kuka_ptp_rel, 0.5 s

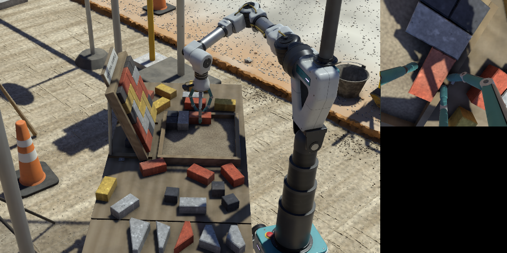R joints 71 92 -87 118 -101 79 -44, 327 -434 900, -3 -8 -100, -31 -95 9, 51, tips 0 -65 200, 13 8 200, -13 7 201. Torso joints 407. Base. Camera 931 1558 2288, -22 -79 -58, -96 27 0

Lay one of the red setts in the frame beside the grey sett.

PTP_REL {A1 0.29, A2 1.78, A3 0.74, A4 -0.22, A5 0.97, A6 0.46, A7 -2.17}
GRIP(51.3)
SET_middle({middle_x -1.7, middle_y 0.2, middle_z -2.1})
